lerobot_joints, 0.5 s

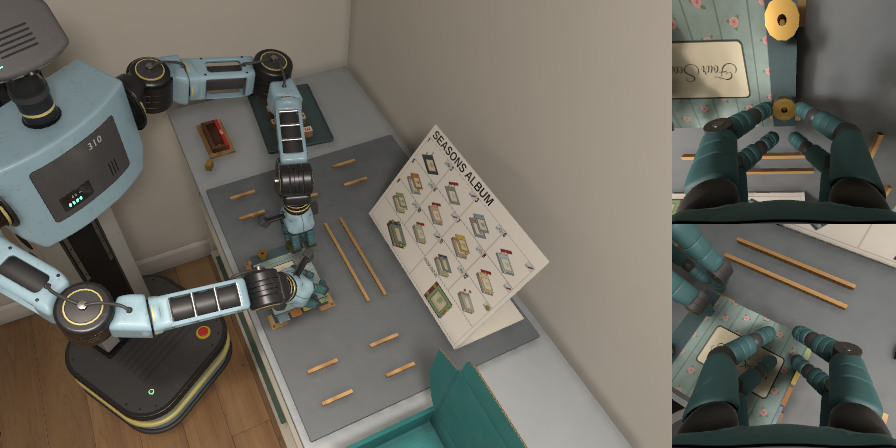R joints 74 0 -88 54 -79 50 -132, 547 158 73, 6 64 -77, 100 -9 0, 17, tips 19 -16 131, 19 17 131, -19 15 131, -19 -16 131. L joints 75 60 -86 109 -100 84 -165, 447 248 64, 0 0 -100, -82 57 0, 20, tips 19 18 131, 19 -18 131, -19 -13 129, -19 13 129. Torso joints 674. Base. Camera 903 -374 1132, -30 53 -79, 84 54 4
{"right_j1.pos": 74.2, "right_j2.pos": 0.5, "right_j3.pos": -87.6, "right_j4.pos": 53.8, "right_j5.pos": -78.7, "right_j6.pos": 49.7, "right_j7.pos": -131.6, "right_grip.pos": 15, "right_thumb_x.pos": 18.7, "right_thumb_y.pos": -16.2, "right_thumb_z.pos": 130.6, "right_index_x.pos": 18.6, "right_index_y.pos": 16.5, "right_index_z.pos": 131.2, "right_middle_x.pos": -18.6, "right_middle_y.pos": 15.3, "right_middle_z.pos": 130.5, "right_ring_x.pos": -18.6, "right_ring_y.pos": -16.0, "right_ring_z.pos": 130.6, "left_j1.pos": 75.0, "left_j2.pos": 59.7, "left_j3.pos": -86.0, "left_j4.pos": 108.8, "left_j5.pos": -100.3, "left_j6.pos": 83.8, "left_j7.pos": -165.1, "left_grip.pos": 18, "left_thumb_x.pos": 18.9, "left_thumb_y.pos": 17.8, "left_thumb_z.pos": 131.1, "left_index_x.pos": 18.6, "left_index_y.pos": -18.0, "left_index_z.pos": 131.0, "left_middle_x.pos": -18.6, "left_middle_y.pos": -13.1, "left_middle_z.pos": 128.9, "left_ring_x.pos": -18.6, "left_ring_y.pos": 13.0, "left_ring_z.pos": 128.9, "t1.pos": 673.8, "forward.pos": 0.0, "left.pos": 0.0, "turn_left.pos": 0.0}

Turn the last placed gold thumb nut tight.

{"right_j1.pos": 73.7, "right_j2.pos": 0.2, "right_j3.pos": -87.7, "right_j4.pos": 53.3, "right_j5.pos": -78.9, "right_j6.pos": 49.3, "right_j7.pos": -132.1, "right_grip.pos": 15, "right_thumb_x.pos": 18.7, "right_thumb_y.pos": -16.1, "right_thumb_z.pos": 130.3, "right_index_x.pos": 18.6, "right_index_y.pos": 16.5, "right_index_z.pos": 131.6, "right_middle_x.pos": -18.6, "right_middle_y.pos": 16.4, "right_middle_z.pos": 130.9, "right_ring_x.pos": -18.6, "right_ring_y.pos": -22.0, "right_ring_z.pos": 133.6, "left_j1.pos": 75.0, "left_j2.pos": 59.6, "left_j3.pos": -86.0, "left_j4.pos": 108.6, "left_j5.pos": -100.2, "left_j6.pos": 83.8, "left_j7.pos": -165.0, "left_grip.pos": 30, "left_thumb_x.pos": 19.1, "left_thumb_y.pos": 24.5, "left_thumb_z.pos": 131.3, "left_index_x.pos": 18.6, "left_index_y.pos": -24.2, "left_index_z.pos": 131.1, "left_middle_x.pos": -18.6, "left_middle_y.pos": -21.8, "left_middle_z.pos": 130.3, "left_ring_x.pos": -18.6, "left_ring_y.pos": 21.6, "left_ring_z.pos": 130.3, "t1.pos": 673.4, "forward.pos": 0.1, "left.pos": 0.0, "turn_left.pos": 0.0}
